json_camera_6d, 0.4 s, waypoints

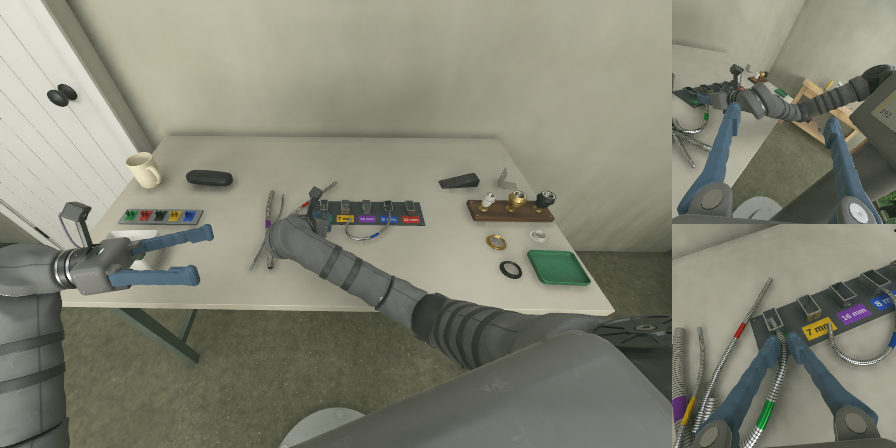R -40 -19 808, 24 -20 95, 96 22 -19, 11. L -236 48 470, 97 -13 20, 24 44 -87, 124. Camera 624, 0 -66 -75
{"right": {"position": [-0.040, -0.019, 0.808], "rotation": [0.167, -0.956, -0.240, 0.957, 0.215, -0.193], "gripper": 0.011}, "left": {"position": [-0.236, 0.048, 0.470], "rotation": [-0.021, -0.890, -0.456, 0.236, 0.439, -0.867], "gripper": 0.124}}

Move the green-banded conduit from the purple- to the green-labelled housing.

{"right": {"position": [-0.040, -0.031, 0.822], "rotation": [0.167, -0.957, -0.239, 0.958, 0.215, -0.189], "gripper": 0.000}, "left": {"position": [-0.236, 0.048, 0.470], "rotation": [-0.021, -0.890, -0.456, 0.236, 0.438, -0.867], "gripper": 0.124}}
